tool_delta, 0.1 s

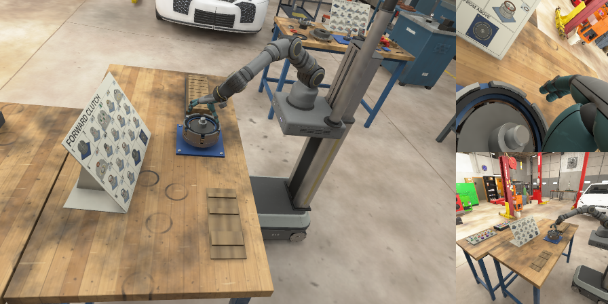R 14 670 1013, 0 100 0, -91 0 41, 81, tips 13 -24 96, 18 103 96, 3 103 97. Base. Camera 1660, 11 63 77, 99 -17 0

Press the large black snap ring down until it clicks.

R500500494500500500500t500500500i500500500m500500500 B500500500
